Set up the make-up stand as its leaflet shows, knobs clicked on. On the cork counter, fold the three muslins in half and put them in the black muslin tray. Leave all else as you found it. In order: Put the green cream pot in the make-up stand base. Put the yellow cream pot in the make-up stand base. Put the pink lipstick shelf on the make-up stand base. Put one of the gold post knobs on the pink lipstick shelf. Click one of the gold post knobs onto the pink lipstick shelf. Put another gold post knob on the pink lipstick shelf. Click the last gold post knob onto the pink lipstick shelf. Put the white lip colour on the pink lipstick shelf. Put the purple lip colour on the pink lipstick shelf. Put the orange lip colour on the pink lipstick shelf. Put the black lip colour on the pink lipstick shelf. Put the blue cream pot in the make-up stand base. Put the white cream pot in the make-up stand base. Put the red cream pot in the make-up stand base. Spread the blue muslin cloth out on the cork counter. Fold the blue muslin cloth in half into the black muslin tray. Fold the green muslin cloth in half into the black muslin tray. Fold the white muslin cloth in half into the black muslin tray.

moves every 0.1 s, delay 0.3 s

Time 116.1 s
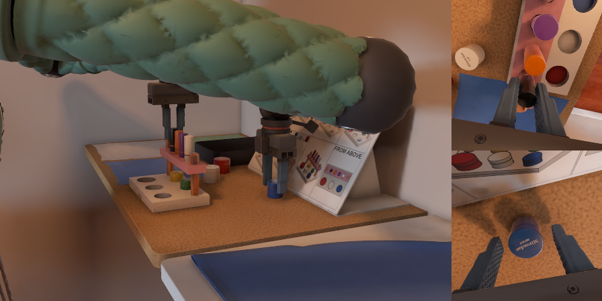C513 R529579527500600499539500408059e541507402 L470553543500600500409500459019e372507621

R500498499500500500495 L500499499500500500519
hold
hold
R499499499501500500495
hold
R499499498500500500495
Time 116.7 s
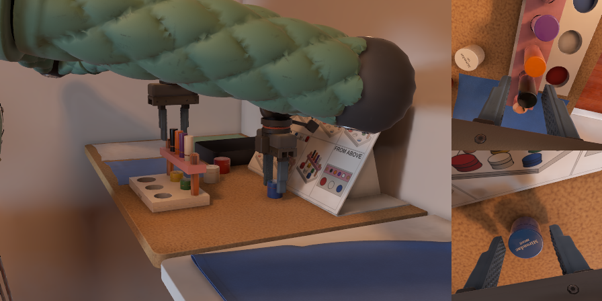C513 R529579527499600499539499408054e541507402 L470553543500600500409500459038e372507621

hold
R500498499500500500495
hold
R499498499500500500495
hold
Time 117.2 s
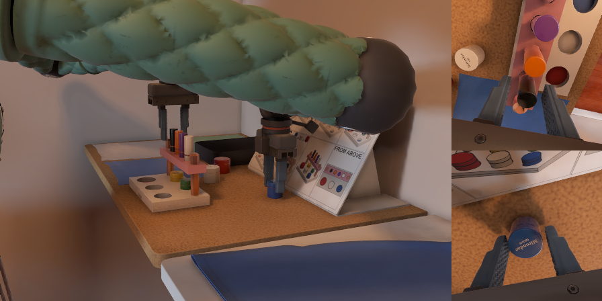C513 R528579527499600500539500408039e541507402 L470553543500600500409500459038e372507621

R499499499500500499495
hold
R500499499500500500495
hold
R500499499501500500505
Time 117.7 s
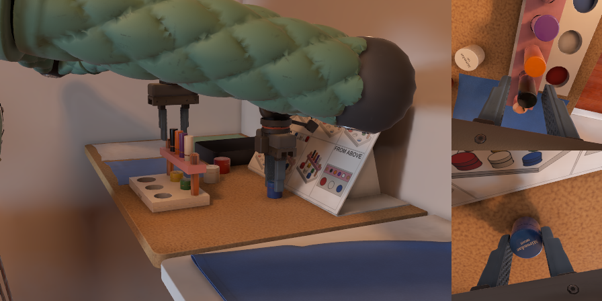C513 R528579527500600499539499408034e541507402 L470553543500600500409500459038e372507621

hold
hold
R499488499 L499491499
R499477498 L499483499
R497466495 L500476499
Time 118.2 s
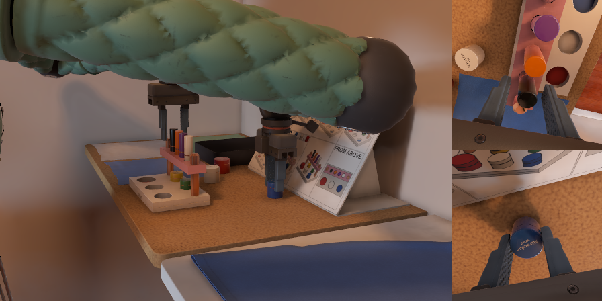C513 R529579527500600500539500408034e541507401 L470553543500600500409500459038e372507621

R492464490 L502475500501499500503
R484469481 L506478502500496500500
R477480472 L510485505500492500506
R473485467 L514493508500489500500
R472487465 L517498510500488500503
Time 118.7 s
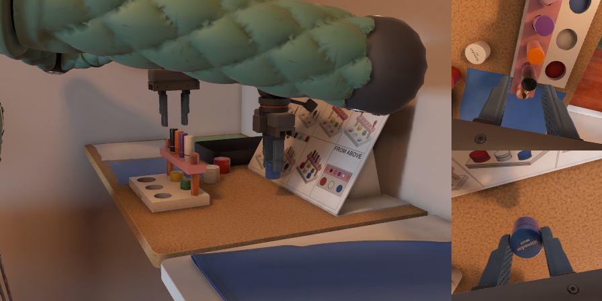C513 R526565524500600500539500408034e543501399 L471544543500600500409500458038e373505621

R470487464 L518501512500488500500
R470488465 L518502511501488500504
R468489467 L518502511501487500500
R466491471 L518501511500487500503
R461494477 L518503511500487499500
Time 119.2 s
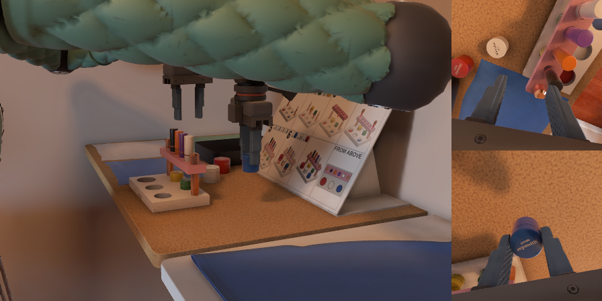C513 R512558506500600500539500408034e545498386 L479542549500600500420500440051e377505621

R458498482 L516506511501487499503
R455501485 L513510509501488500500e509505498
R456501487 L510514505500489500500
R459501492 L506520502500490500500
R461502499 L502526500500491500503
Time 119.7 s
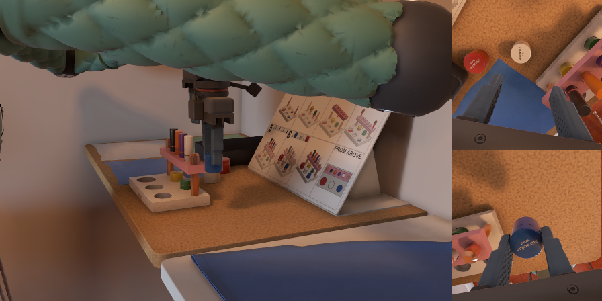C513 R492555494500600500539500408034e545499379 L489545556500600500437500422057e381507620

R468504514 L499530499500491500500
R475505529 L499531499500492499500
R481508536 L499531499500495499500
R483512535 L500532498
R489518523 L500528498501499500500
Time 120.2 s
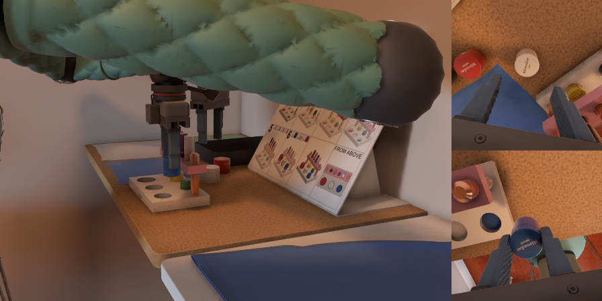C513 R472557495500600500539500408034e544503390 L491559557500600500452500412060e382512619

R495523511 L500524498
R498522503 L499518498
R499519499 L499514498
R499510499 L499506499
hold
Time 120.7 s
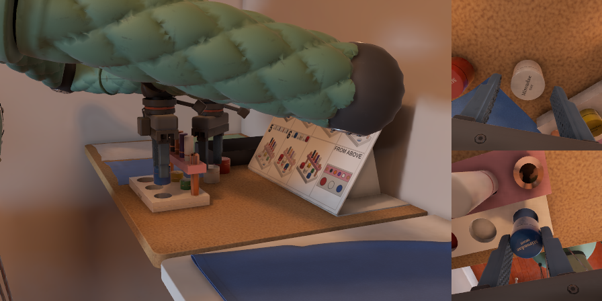C513 R466567509500600500539500408034e540509406 L491575557500600500455500411060e381518617

hold
hold
R500499498 L500499499
R501501498
R501502499
R500503499
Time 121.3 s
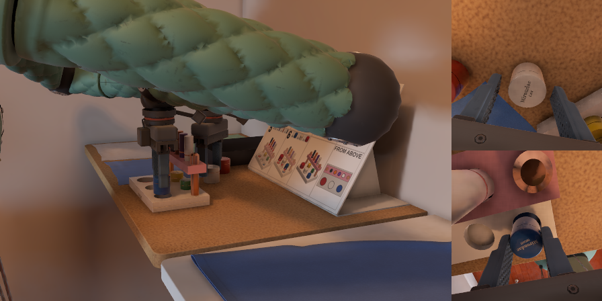C513 R466571509500600500539500408034e539512406 L491577557500600500455500411060e380519616

R499505499 L499498499
R499506499
R499506499
R500505499
R500503499
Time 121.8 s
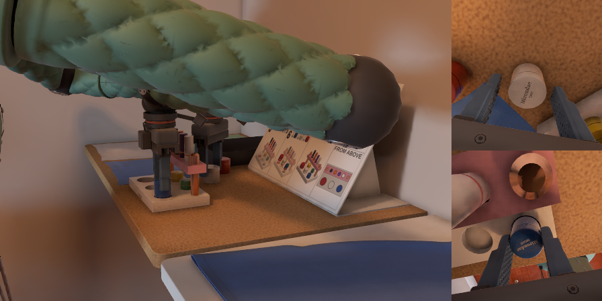C513 R467573509500600500539500408034e539513406 L491578557500600500455500411060e380519616

hold
hold
R499499499500500500516 L500498499500500500495
hold
hold
hold
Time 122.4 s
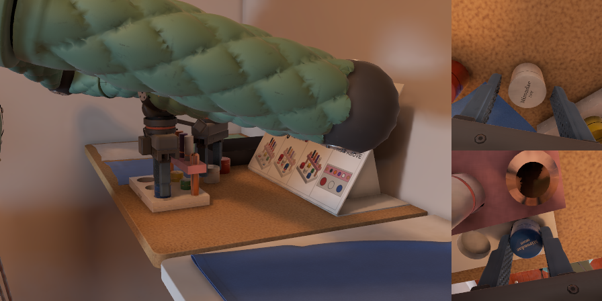C513 R467576509500600500539500408034e538514406 L491577557500600500455500411060e380519616

L499499499500500500495
hold
L499498499500500500495
hold
L500498498500500500495
